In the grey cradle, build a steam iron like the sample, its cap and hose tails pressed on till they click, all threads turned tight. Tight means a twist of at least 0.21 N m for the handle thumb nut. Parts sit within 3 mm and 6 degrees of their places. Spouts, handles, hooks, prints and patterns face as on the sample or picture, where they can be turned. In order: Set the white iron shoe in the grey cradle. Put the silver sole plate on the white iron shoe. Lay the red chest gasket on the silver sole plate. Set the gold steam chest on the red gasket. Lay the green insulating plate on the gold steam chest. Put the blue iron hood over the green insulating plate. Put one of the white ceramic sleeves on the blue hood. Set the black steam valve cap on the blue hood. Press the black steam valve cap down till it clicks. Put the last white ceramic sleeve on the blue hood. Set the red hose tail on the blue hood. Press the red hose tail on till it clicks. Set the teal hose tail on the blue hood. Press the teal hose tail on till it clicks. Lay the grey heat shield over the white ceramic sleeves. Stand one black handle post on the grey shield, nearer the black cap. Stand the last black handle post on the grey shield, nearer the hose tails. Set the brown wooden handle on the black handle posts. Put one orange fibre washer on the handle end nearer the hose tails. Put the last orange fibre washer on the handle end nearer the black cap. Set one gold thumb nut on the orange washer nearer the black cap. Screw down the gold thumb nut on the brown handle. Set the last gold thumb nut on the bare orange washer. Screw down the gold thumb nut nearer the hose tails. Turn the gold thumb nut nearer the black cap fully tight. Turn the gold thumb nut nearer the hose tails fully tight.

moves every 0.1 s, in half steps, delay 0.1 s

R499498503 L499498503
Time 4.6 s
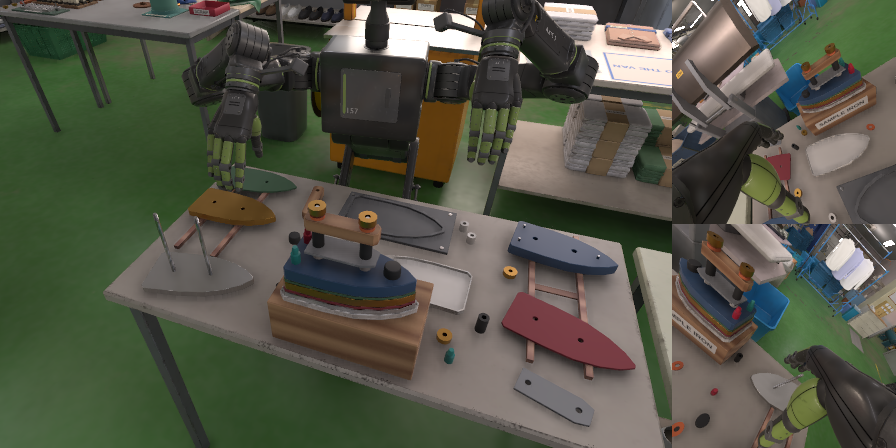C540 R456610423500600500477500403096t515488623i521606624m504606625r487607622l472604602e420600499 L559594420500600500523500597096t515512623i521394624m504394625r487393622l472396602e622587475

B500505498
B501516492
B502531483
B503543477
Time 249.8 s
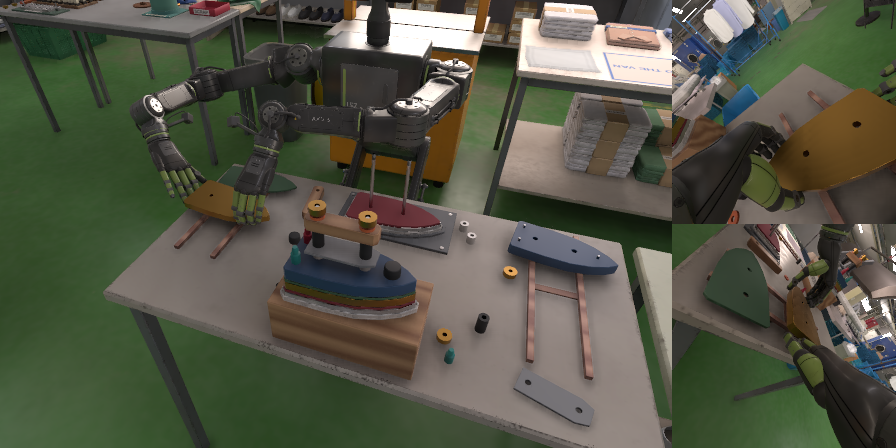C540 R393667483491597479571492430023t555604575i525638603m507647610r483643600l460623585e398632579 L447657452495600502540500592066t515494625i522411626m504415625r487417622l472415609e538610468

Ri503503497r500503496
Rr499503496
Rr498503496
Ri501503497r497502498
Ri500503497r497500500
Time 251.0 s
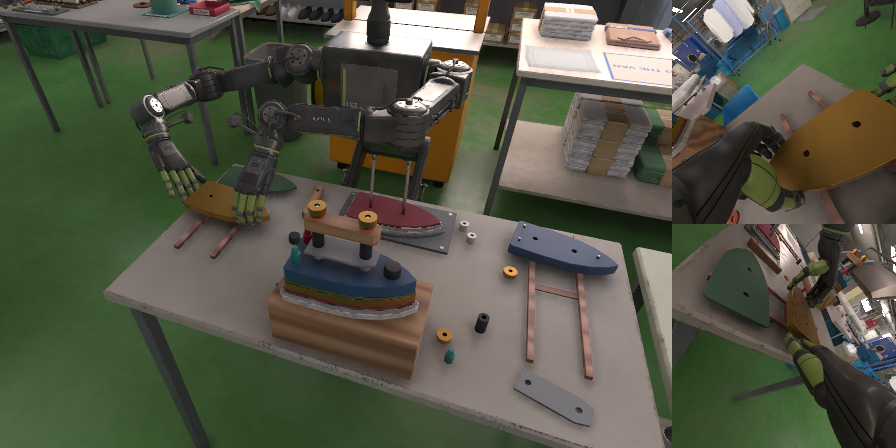C540 R393667483491597479571492430023t555604575i525637604m507647610r482642600l460623585e398632579 L447657451495600502540500592066t516494625i522411626m504415625r487417622l472415609e538610468

Ri502502498r501501500l500501499
Rr500502498
Ri501502498r498502498
Rr498501499l500501499
Rr498501499
Ri501502498
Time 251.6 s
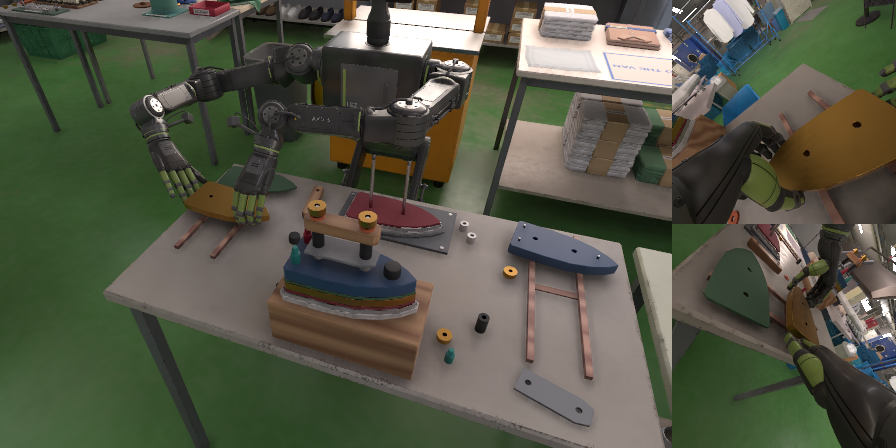C540 R393667483491597479571492430022t555604575i526636605m507647610r482642601l460624584e398632579 L447657452495600502540500592066t516494625i522411626m504415625r487417622l472415609e538610468

hold
Rr500501499l500501499
Ri500502498r501501499
R505496501r502501499 Lt503488500
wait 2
R503494501i499502498l500501499
hold
Lt504487500i499512500m500501500r500501500l500502500
Rm500504496
Ri501502498
Rr500501499
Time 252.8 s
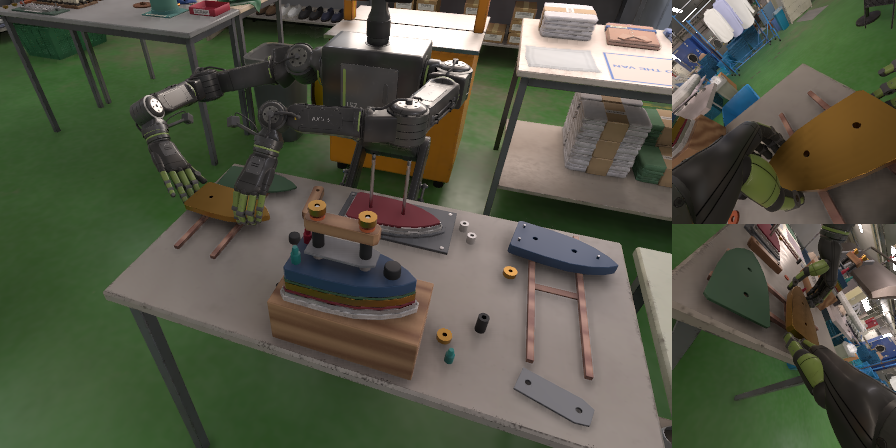C540 R393668483491597479571492430021t555604575i525635605m507646611r483642601l460626581e398632579 L447657452495600502540500592066t515494625i521411626m504416625r487418622l472416609e538610468

Ri502502498
Rr499501499
Ri502502498m500502497
hold
R505498501r499501499 L501500502
Ri501502498 L501506502
R504500502i500502498r500501499 L501510502t503487499
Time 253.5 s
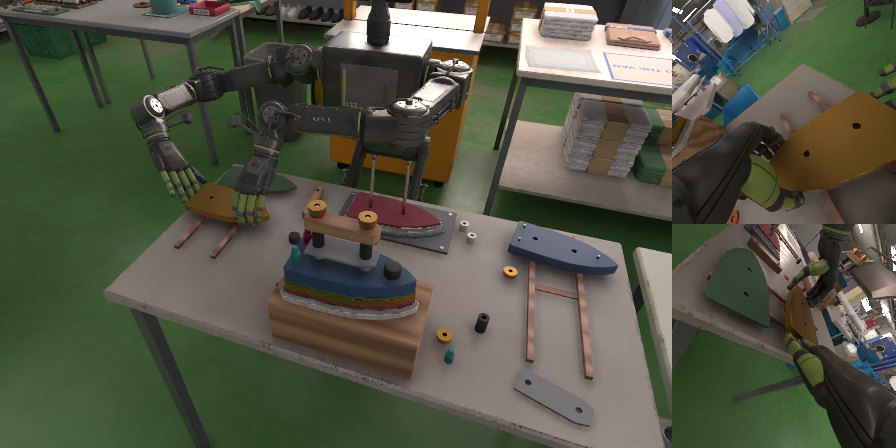C540 R393668483491597479571492430020t555604575i526634606m507645612r482643600l460626581e398632579 L447658451495600502540500592066t515494625i521411626m504416625r487418622l472417609e538610468

Ri499502498r501501499 L502510503
R503498501r502501499 L502512503
R504498500i499502498 L501510502
L501508502
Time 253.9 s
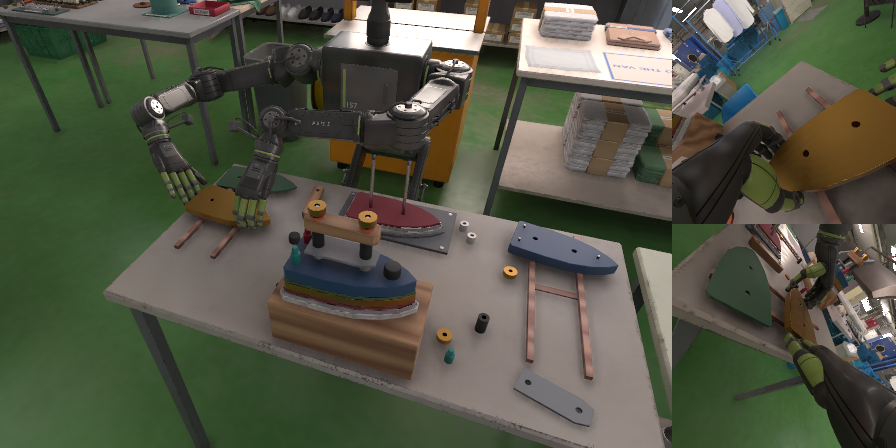C540 R393669483491597479571492430019t555604575i526633606m507643613r482643600l460626581e398633579 L447661452495600502540500592066t515494624i521411626m504416625r487418622l472417609e538612468

Rm500503497 L502510503
Ri500502498 L501510502
L501508502
Ri501502498 L501504502e499496503
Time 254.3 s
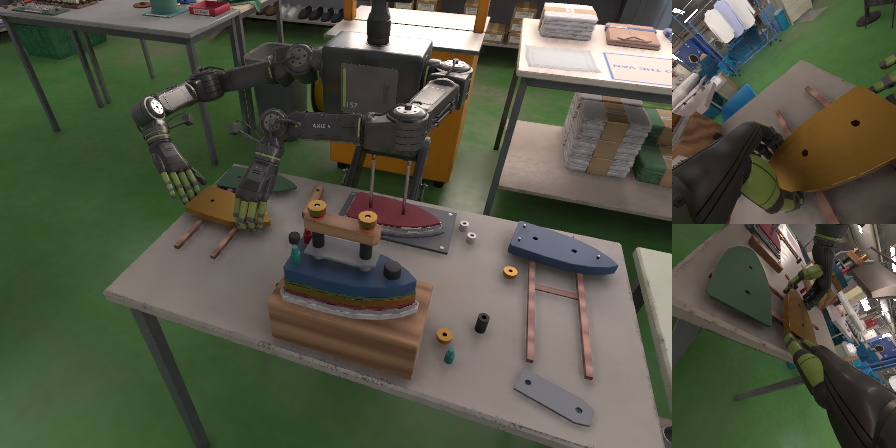C540 R393669483491597479571492430018t555604575i525632607m506643614r482643600l460626581e398633579 L447662451494600502539501592066t515495624i520412625m504416625r487418622l472417609e538613468

Ri502502498 L502500503
R504496500 L502494503
R505494501m500503497 L502486503
R505490501 L502480503
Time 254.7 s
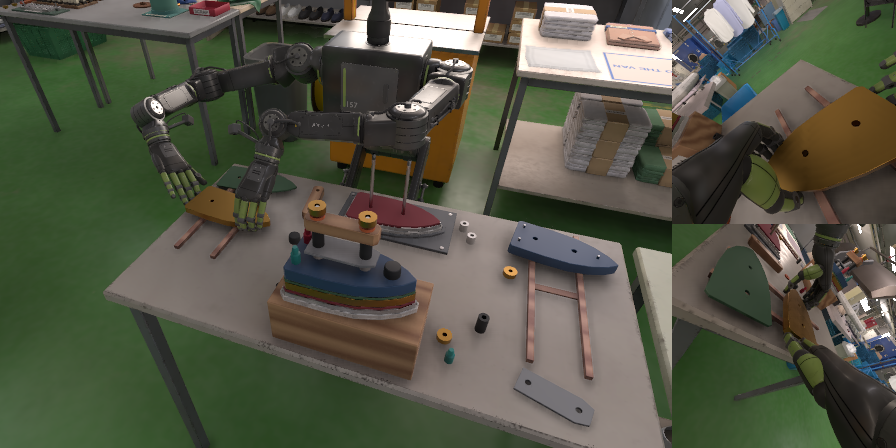C540 R393669483491597479571492430018t555604575i526631607m507643614r483643600l460626581e398633579 L447662451495600502539500592066t515494624i520411625m504416625r487418622l472417609e538612468

R504488502 L502476503
R504484502i500502498r500501499 L502476503
R504482502 L502478503
R504480500i499502498 L501480502
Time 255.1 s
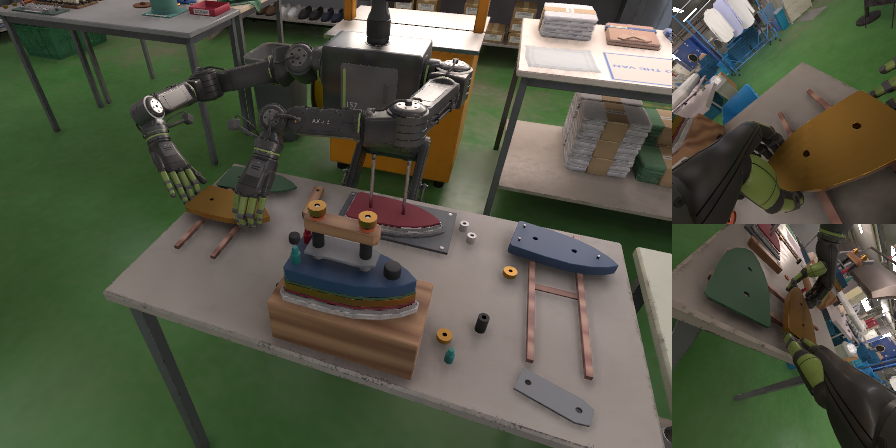C540 R393668483491597479571492430017t555604575i526631607m507641615r483643601l460626581e398632579 L447659452495600502539500592066t515494624i520411626m504416625r487418622l472417609e538610468

R504480500i499502498r499501499 L501484502
R503484501 L501488502
R503488501m500504497 L502490503
Rr500501499
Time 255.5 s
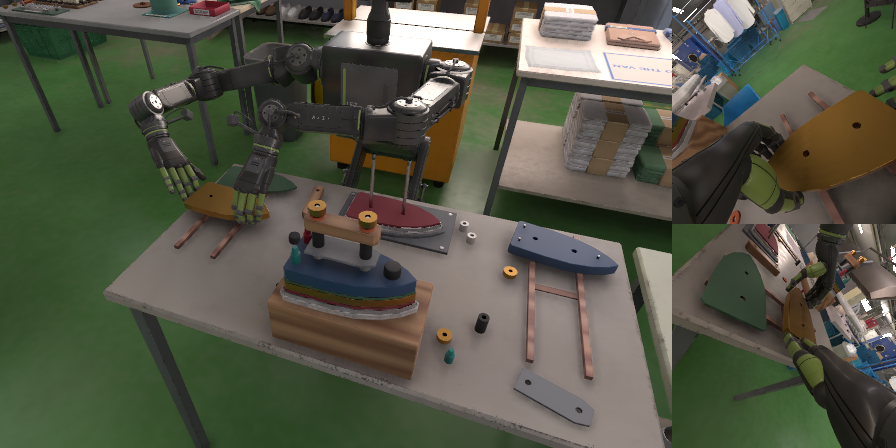C540 R393665483491597479571492430017t555604575i525630607m506641615r482642601l460626581e398632578 L447656451495600502539500592066t515494624i520411626m504416625r487418622l472417609e538609468

Rr501501499 Lt502487500i501511500
hold
Ri501502498 L501494502
Rm500503498r501501499
hold
Ri501502498r501501499
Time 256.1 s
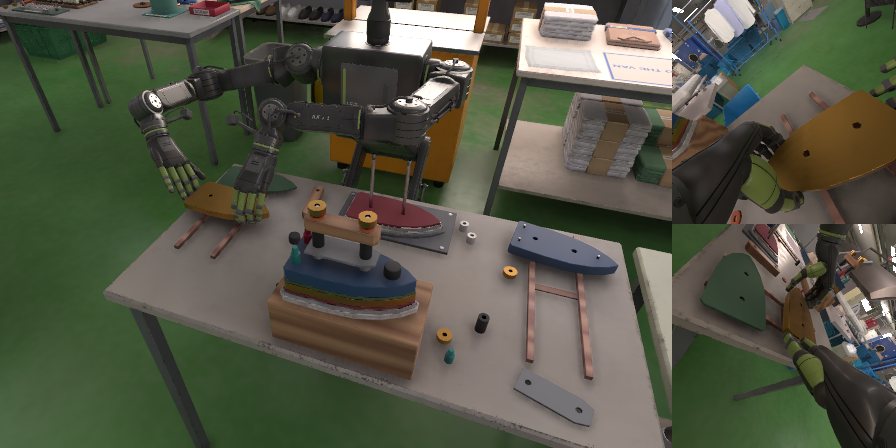C540 R393665483491597479571492430016t555604575i525630606m506641615r482643600l460626581e398632578 L447656451495600502539500592066t515494624i521411626m504416625r487418622l472417609e538609468

hold
Ri501505496r501502498
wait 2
Ri500505496r500502498
Rm500502498
Ri499505496r499502498
hold
Ri499505496
Rr500502498
hold
Ri501505496r501502498
Rr502502498
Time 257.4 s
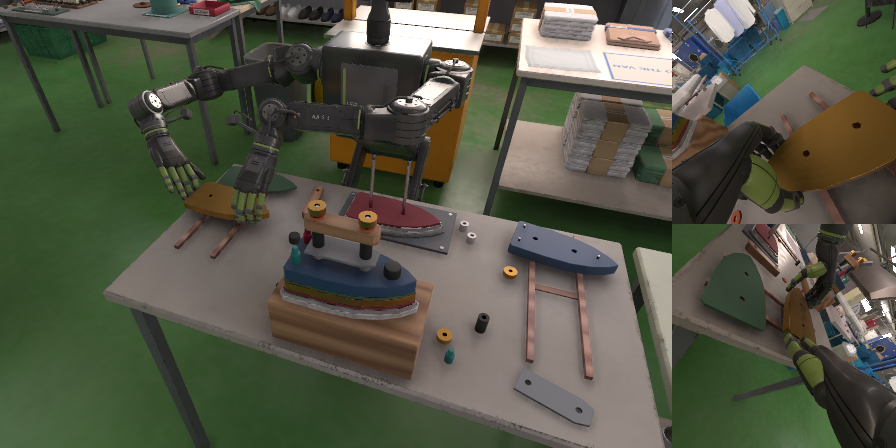C540 R393665483491597479571492430016t555604575i525631606m506640616r482644600l460626581e398632578 L447656451495600502539500592066t515494624i521411626m504416625r487418622l472417609e538609468

Ri502505496r503502498
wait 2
Ri500505496
Ri499505496r501502498
Ri498505496r500502498
Ri497505496r499502498
Ri497505496r499502498
hold
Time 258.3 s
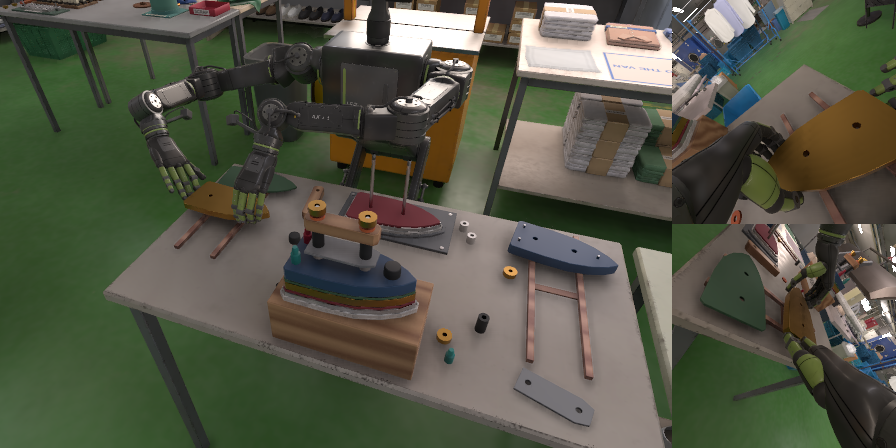C540 R393665483491597479571492430016t555604575i525631606m506640616r482644599l460626581e398631578 L447656451495600502539500592066t515494624i521411626m504416625r487418622l472417609e538609468

Ri499505496
Ri501505496r502502498
Ri502505496r503502498
Ri504505496r504502497
Ri504505496
R505496501
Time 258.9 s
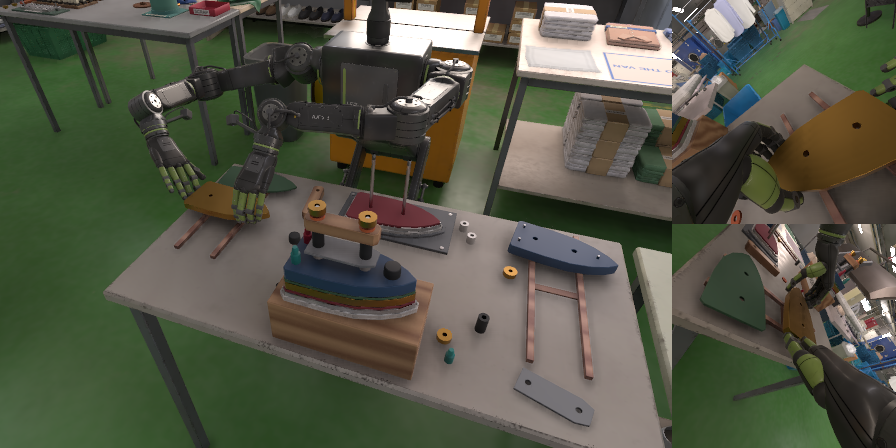C540 R393664483491597479571492430016t555604575i527631606m506640616r484644600l460626581e398631578 L447656451495600502539500592066t514494624i521411626m504416625r487418622l472417609e538609468

Ri501505496r500502498
R507492500i498505496r498502498 L502494503
R514482501i496505496r496502498 L510484506
R524472502500498500500i496505496r495502498 L521474508499500503500
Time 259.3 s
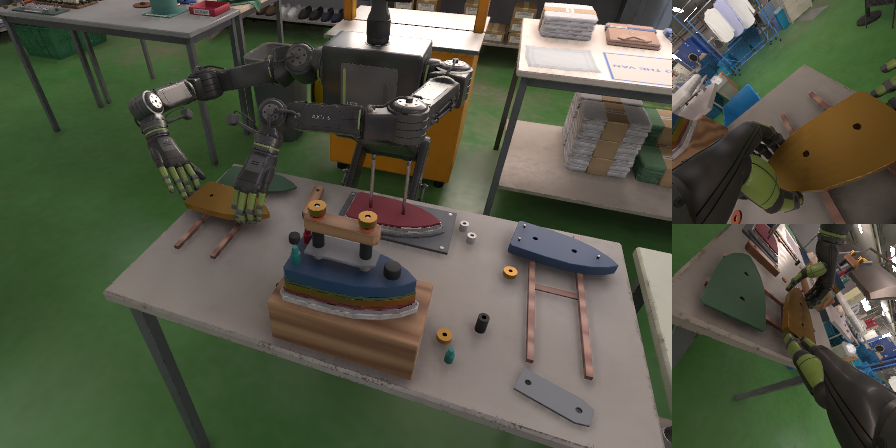C540 R393664483491597479571492430016t555604575i527631606m506640616r483643600l460626581e398631578 L448656451495600502539500592066t514494624i521411626m504415625r487418622l472417609e538609468

R533462504i496505496r496502498 L529462511499498503500
R537456504498498501500i499505496 L535458512
R539452503498496501500i501505496r502502498 L537456511
R540452505i504505496r505502497 L537456511501498502500e527474491
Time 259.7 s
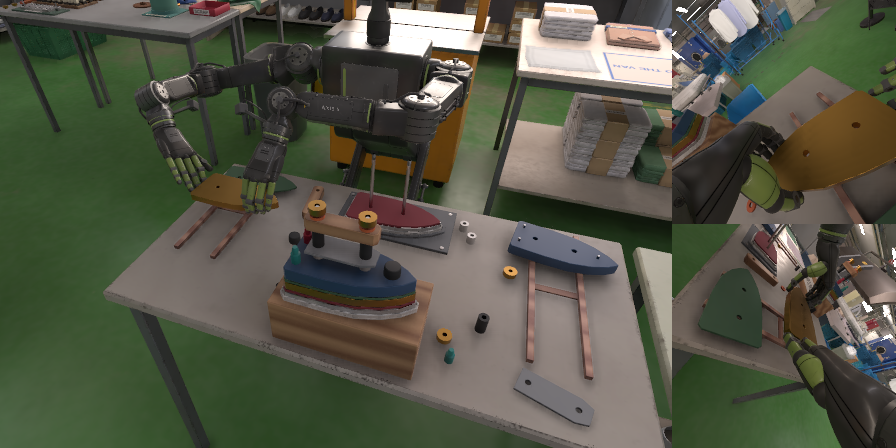C540 R399657484490597479572493431016t555604575i523630606m506641615r479643599l460626581e397629579 L454649453494600502538501593066t515494624i521411626m504415625r487418622l472417609e543606466

R540454505i505505496r505502497e497486499 L537456511e528470493
R540454505498496501500i505505496r505502497 L536454514499500503500
R540452505i504505496r505502497 L538454513499500503500
R540454505i501505496r503502497 L535456512501498502500
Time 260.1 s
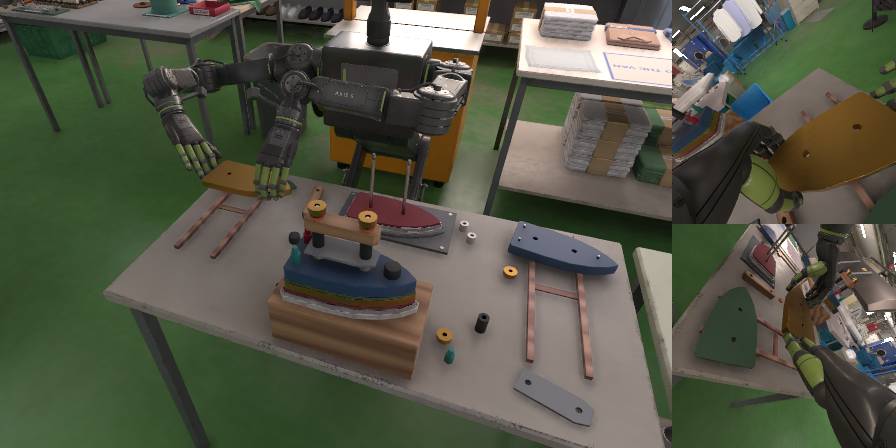C540 R406649485489597479573493432016t555604575i528629607m506640616r484642602l460626581e397627579 L461641455493600501537501593066t514494624i521411626m504415625r487418622l472417609e550601464

R533462504i498505496r502502498 L528464509
R524470502499496498500i496506496r499502498 L521472508
R517480502i496506496r496502498 L513480506498500501500
R512486500i496506496r495502498
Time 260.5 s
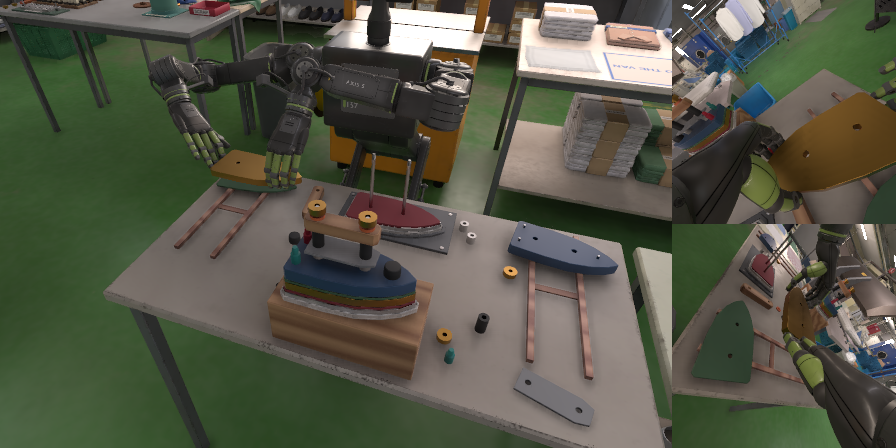C540 R411642485490597478574493433016t555604575i526629607m506640616r484642602l460626581e396626578 L467635456493600502535501593066t514494624i521411626m504415625r487418622l472417609e555597463

Ri497505496r496502498 L502492503
hold
Ri502505496r501502498
Ri504505496r505502498
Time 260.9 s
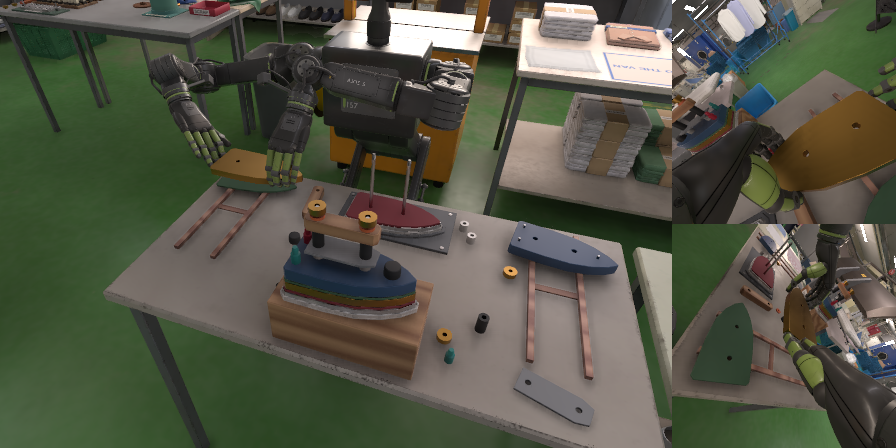C540 R412642485490597479574493433015t555604575i523629607m506640616r479642601l460626581e396626577 L467634456493600501535501594066t515494624i520411626m504415625r487418622l472417609e556597463

Ri505505496
Ri505505496r505502498
Ri504505496r505502497
Ri502505496
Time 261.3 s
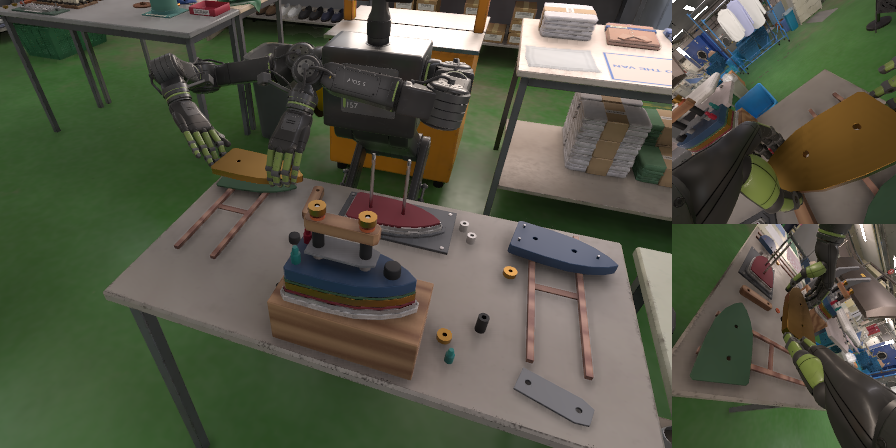C540 R412642485490597478574493433016t555604575i527629607m506640616r483642602l460626581e396626577 L467634456493600501535501594066t514494624i521411626m504415625r487418622l472417609e556597463

R508494502i500505496r502502498 L502494503
R517486502i496506496r499502498 L512486505501500502500t505487500i501512500m499502500
R527476503500498500500r496502498 L525476506
R539464503498496501500i496506496r495502498 L537466508501498502500
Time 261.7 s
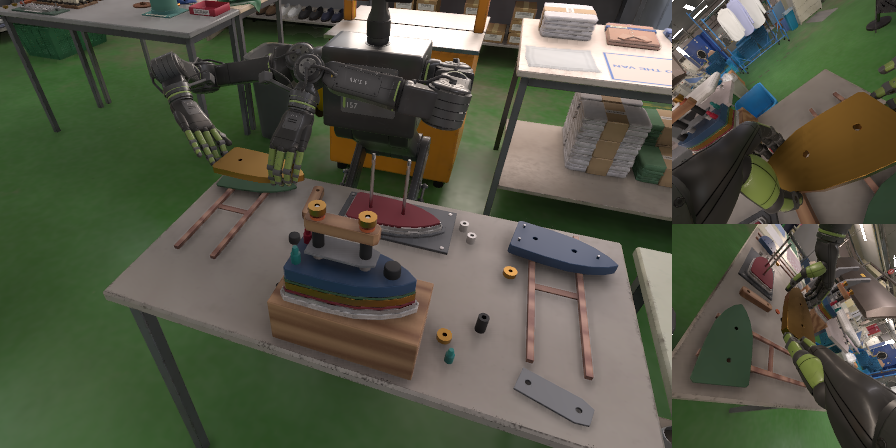C540 R413640485490597479574493433016t555604575i526629607m506640616r484641602l460626581e396626577 L469633456493600502535501594065t514494624i521411626m504416625r487418622l472417609e556597462

R548456502498496501500i497505496r496502498 L546460510
R550454503500496500500 L548458511500498500500
R550456503500496500500i501505496r501502498 L549456513501498502500
R550456503500496500500i504505496r504502498 L549456513501498502500
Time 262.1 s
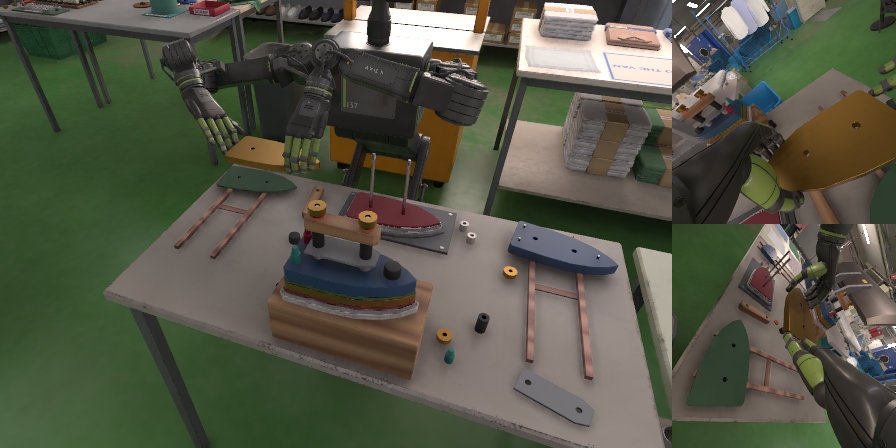C540 R422633486489597479575494435015t555604575i523629607m506640616r479642601l460626581e396625573 L478625458492600502533501594065t515494624i521411626m503416625r487418622l472417609e563594461

R550456503499496498500i505505496r505502498 L551456512500498500500e538478501
R553458504499496498500i505505496r505502498 L552460509500498500500e539476503
R557460502500496500500i504505496r505502497 L552462506501498502500
R561468497 L557470502501498502500
